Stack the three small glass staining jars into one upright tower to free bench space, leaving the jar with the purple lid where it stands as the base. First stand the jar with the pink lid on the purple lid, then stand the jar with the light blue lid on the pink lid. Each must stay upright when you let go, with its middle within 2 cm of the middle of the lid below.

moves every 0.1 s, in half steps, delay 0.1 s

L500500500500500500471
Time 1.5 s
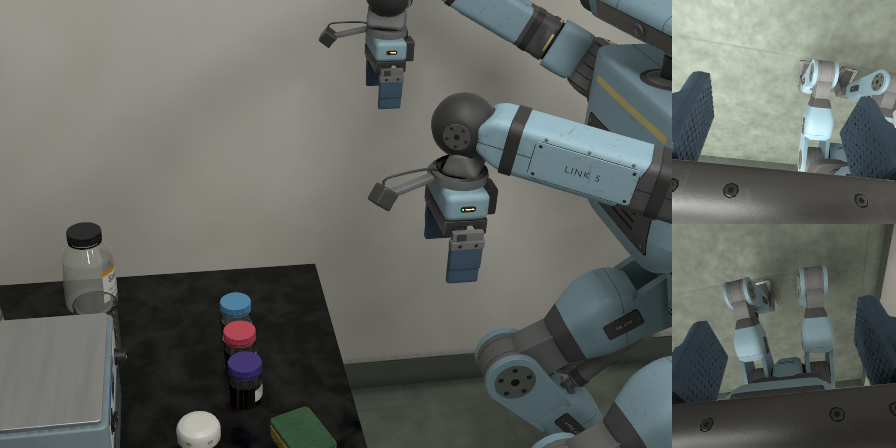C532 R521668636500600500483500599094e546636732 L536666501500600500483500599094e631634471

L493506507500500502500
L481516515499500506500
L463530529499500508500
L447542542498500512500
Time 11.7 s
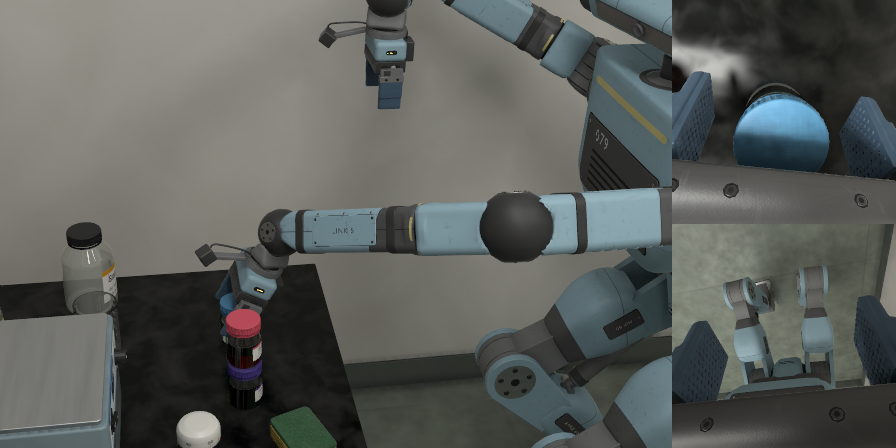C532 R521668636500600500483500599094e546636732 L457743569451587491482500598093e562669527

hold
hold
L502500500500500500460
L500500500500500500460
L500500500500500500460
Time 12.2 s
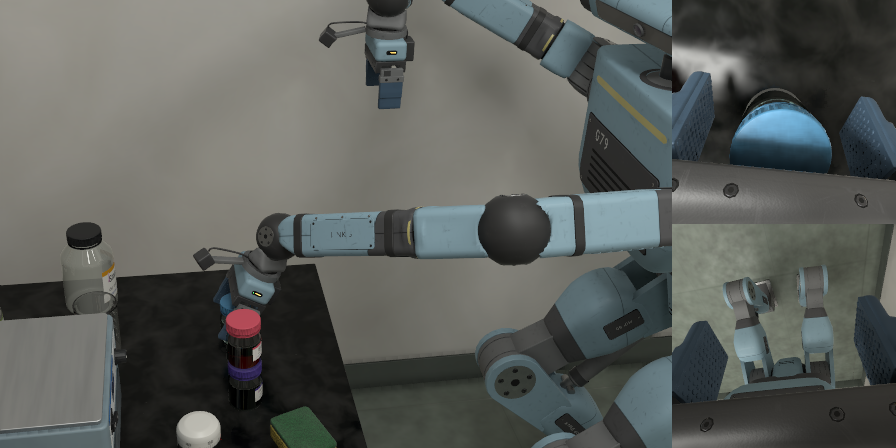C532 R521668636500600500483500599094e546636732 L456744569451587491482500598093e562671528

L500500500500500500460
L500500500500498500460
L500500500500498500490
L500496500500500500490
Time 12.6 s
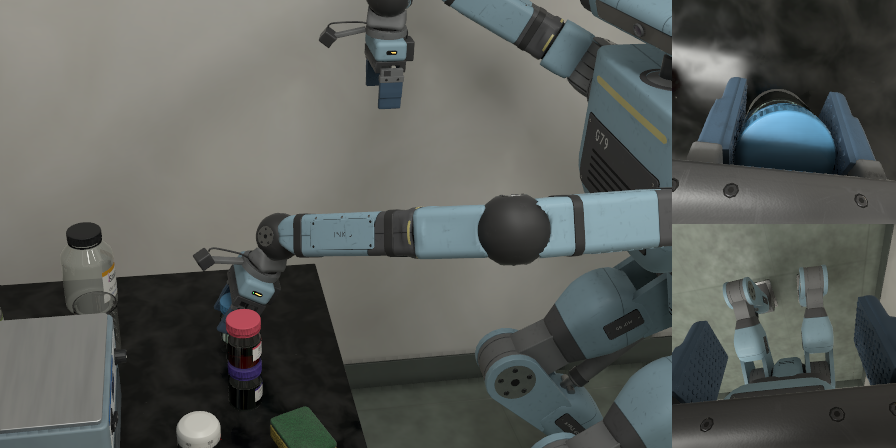C532 R521668636500600500483500599094e546636732 L456744569451587490481500598051e562671528

L500482500500502500490
L500462500e505476495
L502434498e507458493
L501410494e510454487
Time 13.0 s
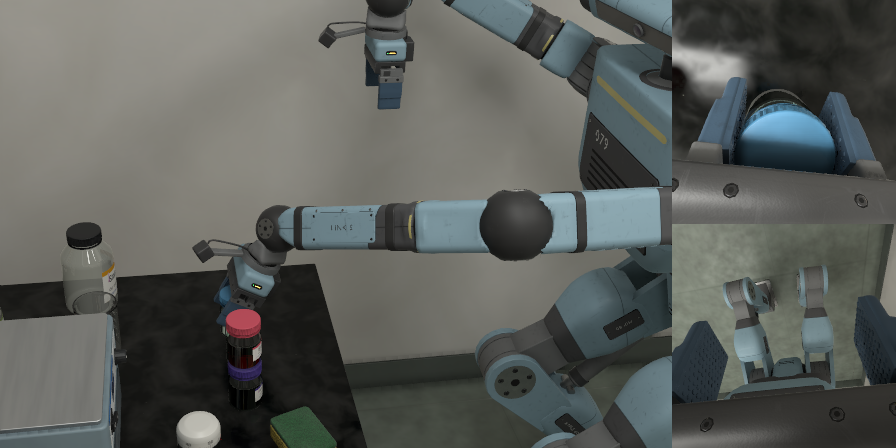C532 R521668636500600500483500599094e546636732 L456738569451587491482500598051e562668527

L502400488e515452482
L502400484e517450482
L504400476e519450481
L506404464e522456475
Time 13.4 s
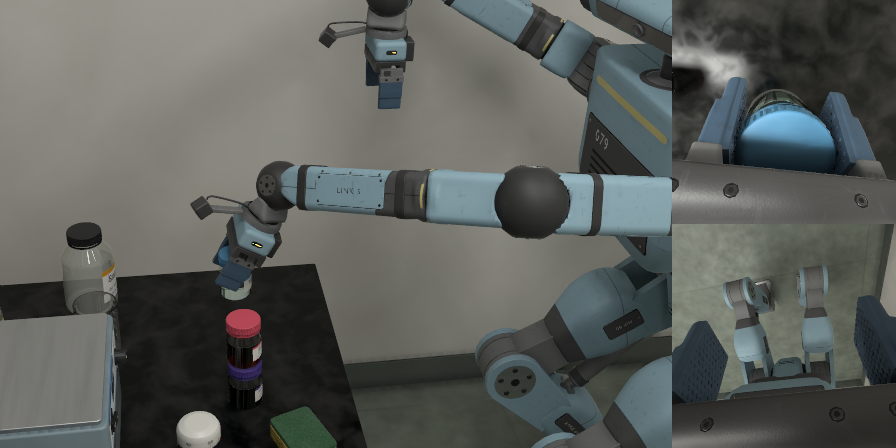C532 R521668636500600500483500599094e546636732 L457716566451587491482500598051e565658524

L510416449e526462466
L513432431e529468456
L514460413e531484446
L515484405e534498440
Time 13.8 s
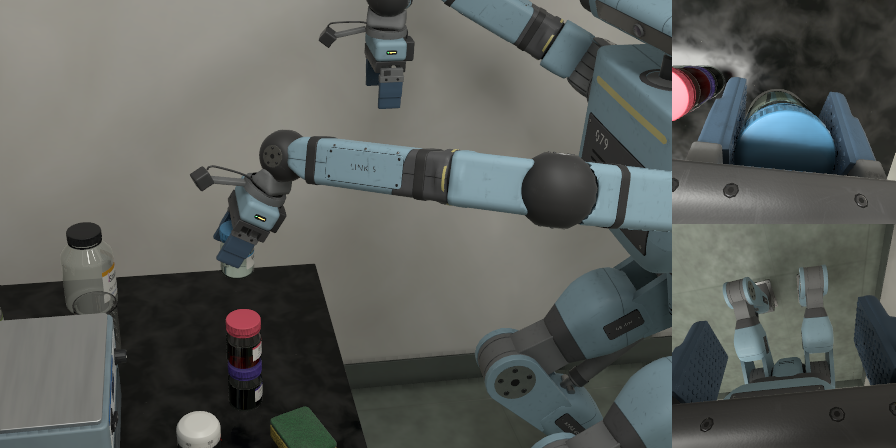C532 R521668636500600500483500599094e546636732 L459699553451587491482500598051e571649516

L517500405e533504442
L516504413e530506450
L510508435e520508465
L506512460
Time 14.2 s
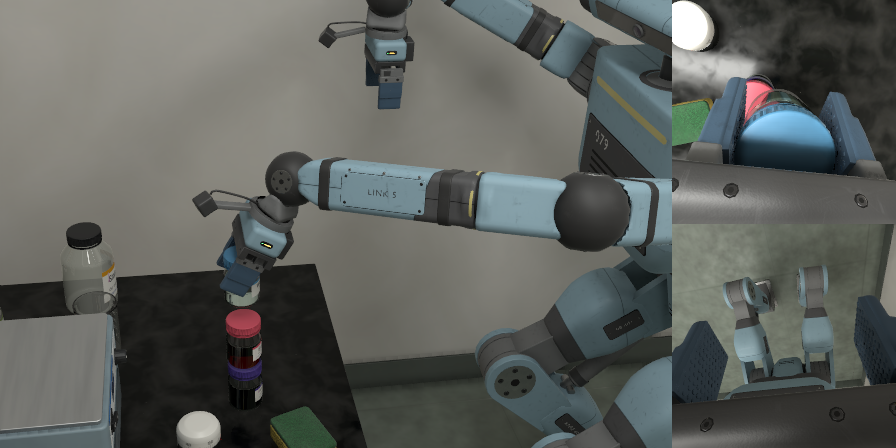C532 R521668636500600500483500599094e546636732 L463699533451587491482500598051e578649504

L504508484
L503502496
hold
hold
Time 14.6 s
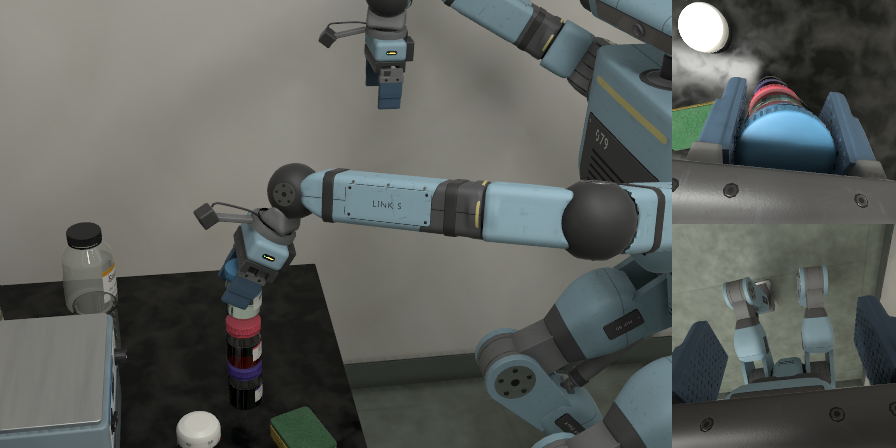C532 R521668636500600500483500599094e546636732 L463701529451587491482500598051e580650500

L500508500
L500516500
L500516500
L500510500
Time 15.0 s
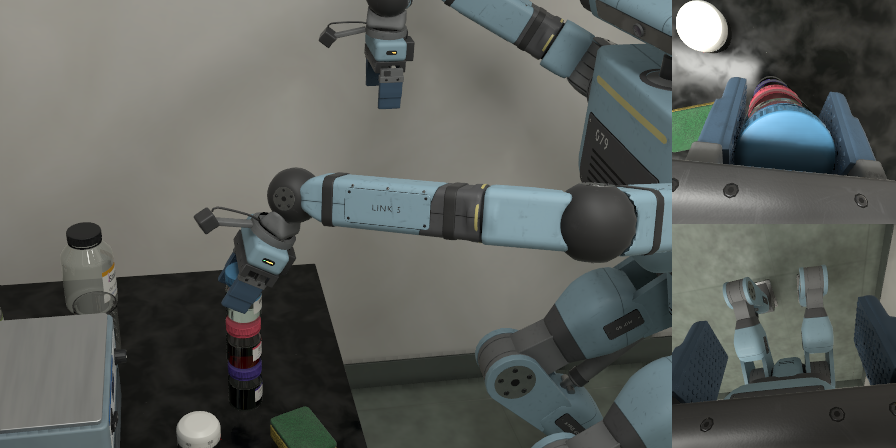C532 R521668636500600500483500599094e546636732 L463703529451587491482500598051e580651500

hold
hold
hold
L500502500500500500540
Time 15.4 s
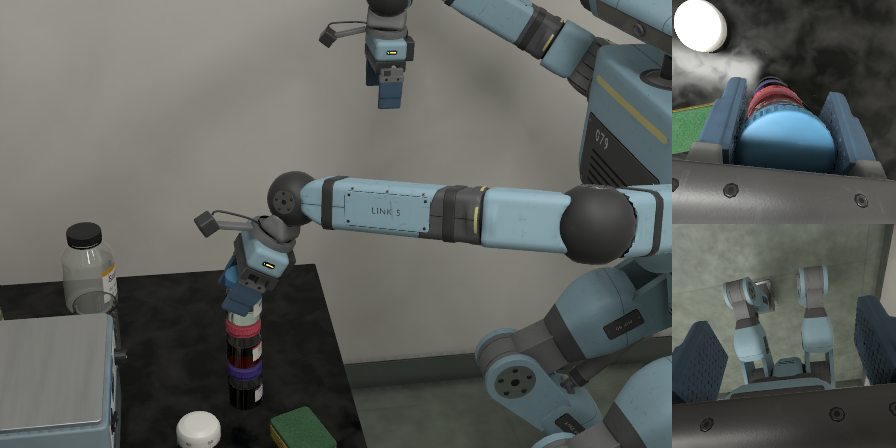C532 R521668636500600500483500599094e546636732 L463704529451587491482500598051e580652500

L500502500500500500540
L500502500500500500540
L500500500500500500520
hold
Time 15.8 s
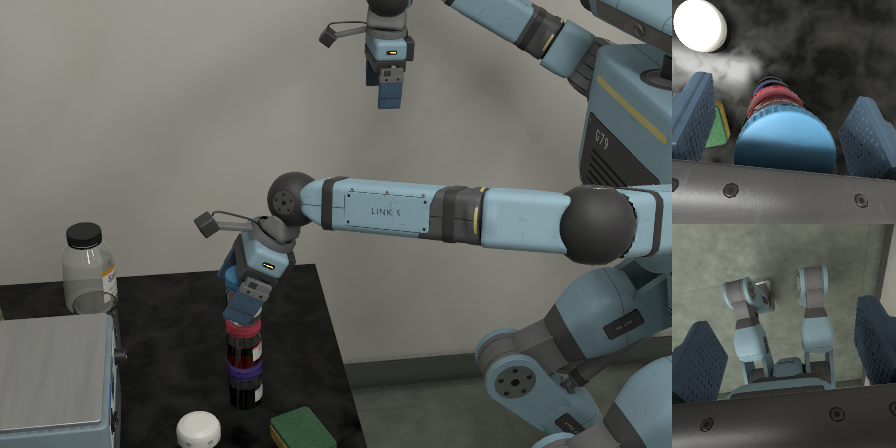C532 R521668636500600500483500599094e546636732 L463704529451587491482500598091e580652500

hold
L504492501
L512482502
L524466504
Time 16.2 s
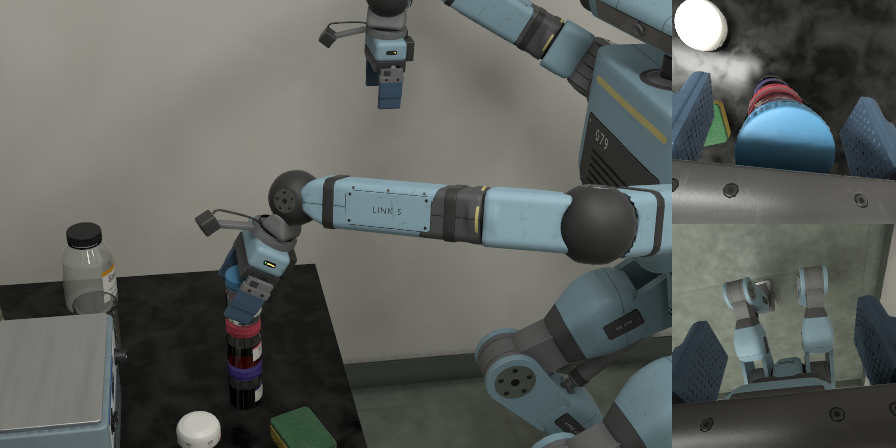C532 R521668636500600500483500599094e546636732 L464703529451587491482500598094e580652500

L537450508e527464482
L551442510e538458476
L565448512e545462469
L573460511e550468463
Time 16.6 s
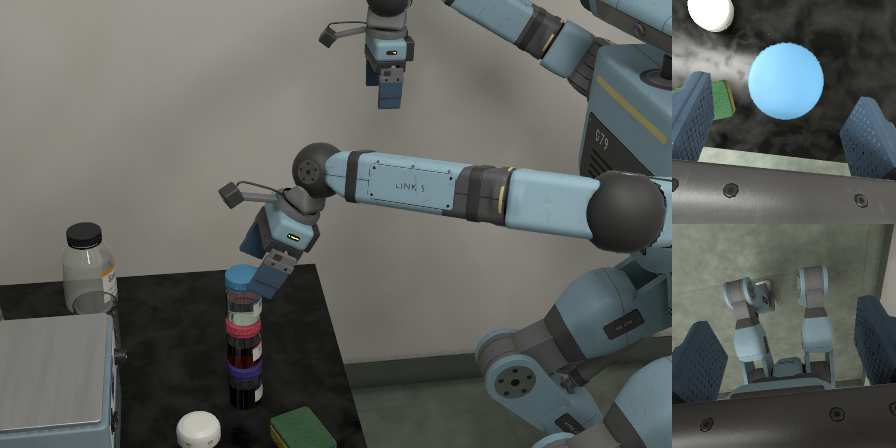C532 R521668636500600500483500599094e546636732 L474692531451586491482500598094e586645496

L573474511e548474465
L561486512e539484472
L543494509e527490482
L526498504
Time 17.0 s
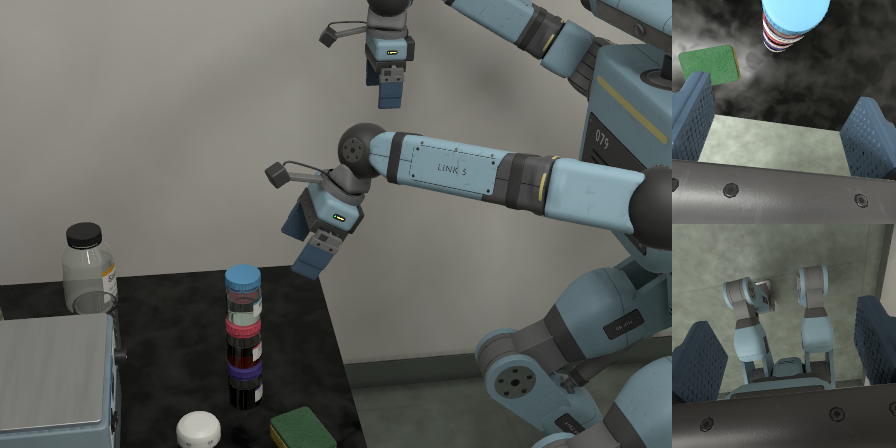C532 R521668636500600500483500599094e546636732 L488687534450586491482500598094e596639489

hold
hold
hold
hold
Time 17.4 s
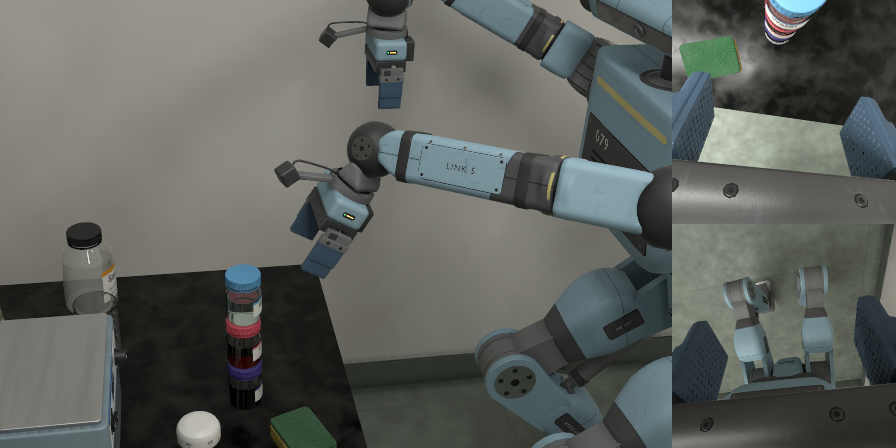C532 R521668636500600500483500599094e546636732 L490687534451587491482500598094e599638487

hold
hold
hold
hold
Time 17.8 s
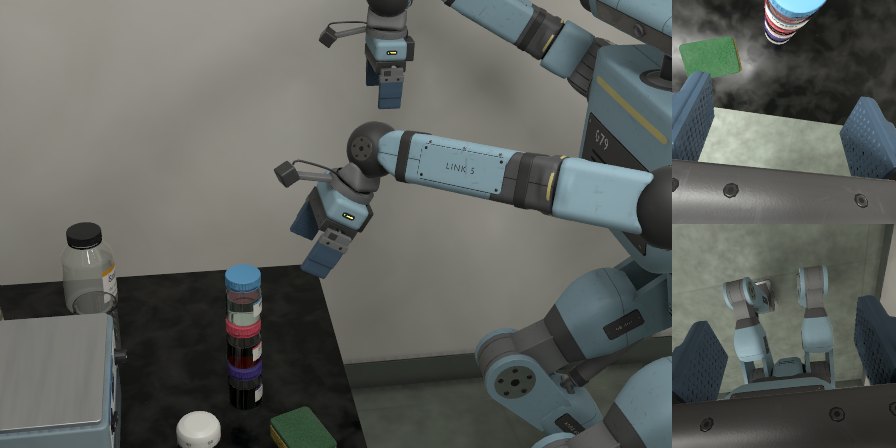C532 R521668636500600500483500599094e546636732 L490687534451587491482500598094e599638487

hold
hold
hold
hold
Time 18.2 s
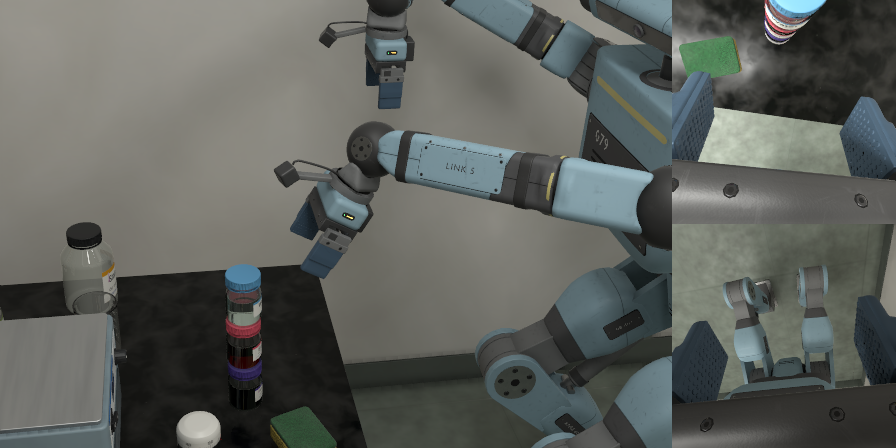C532 R521668636500600500483500599094e546636732 L490687534451587491482500598094e599638487

done
